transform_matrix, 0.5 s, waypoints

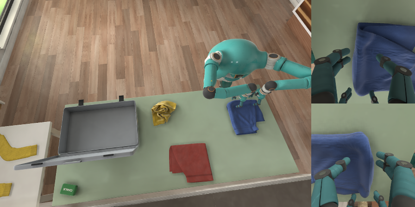R 372 -11 69, 0 0 -100, -99 -15 0, 62, tips 0 -40 146, 12 39 147, -12 39 147. L 350 137 69, 1 1 -100, 99 16 1, 62, tips 0 40 146, 12 -39 147, -12 -39 147. Base. Camera 953 -679 1269, -42 -1 -91, -3 100 0
right matrix: 0.154 -0.988 0.004 0.372 -0.988 -0.154 0.001 -0.011 -0.001 -0.004 -1.000 0.069; gripper: 0.062; thumb: 0.000 -0.040 0.146; index: 0.012 0.039 0.147; middle: -0.012 0.039 0.147
left matrix: -0.159 0.987 0.010 0.350 0.987 0.159 0.011 0.137 0.009 0.011 -1.000 0.069; gripper: 0.062; thumb: 0.000 0.040 0.146; index: 0.012 -0.039 0.147; middle: -0.012 -0.039 0.147
base: 0.000 0.000 0.000

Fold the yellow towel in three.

right matrix: -0.018 -1.000 0.001 0.408 -1.000 0.018 0.010 -0.027 -0.010 -0.001 -1.000 0.175; gripper: 0.063; thumb: 0.000 -0.041 0.146
left matrix: 0.011 1.000 0.005 0.390 1.000 -0.011 0.006 0.162 0.006 0.005 -1.000 0.174; thumb: 0.000 0.041 0.146
